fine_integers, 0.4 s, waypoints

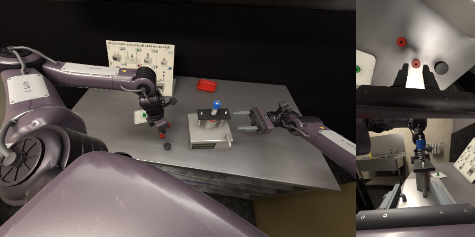R 511 -8 165, -57 82 -3, 82 57 0, 64. L 354 283 73, 8 -4 -100, -48 -88 0, 30. Base. Camera 119 40 607, 50 32 -81, 53 -85 0
51064,-758,16548,-7725,-14660,-7429,6382,35401,28296,7310,30219,-7734,1403,3012,0,0,0

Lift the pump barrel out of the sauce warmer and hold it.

50554,4166,16100,-7876,-14606,-7545,6382,38039,27916,10521,24480,-20290,3722,3012,0,5,2
